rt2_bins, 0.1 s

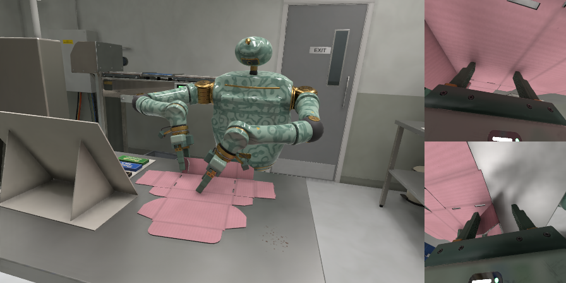R 463 -189 32, 18 25 -95, -98 -7 -20, 69. L 561 -86 18, 5 -51 -86, 100 10 0, 84. Base. Camera 1331 143 400, -93 -24 -28, -27 96 4

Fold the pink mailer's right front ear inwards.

0 128 128 128 128 128 128 94 128 128 128 128 128 128 60 128 128 128
